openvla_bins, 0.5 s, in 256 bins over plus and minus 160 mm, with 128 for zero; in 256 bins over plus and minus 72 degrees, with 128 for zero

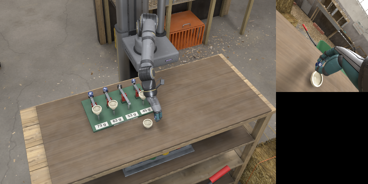R 88 119 1380, 2 70 71, 31 67 -67, 12, tips 13 26 104, 20 51 105, 6 52 105. Base. Camera 1160, -1 -70 -72

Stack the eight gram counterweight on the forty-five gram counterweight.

67 63 162 129 121 117 0 128 128 128 128 128 128 128 128 128 128 128 128
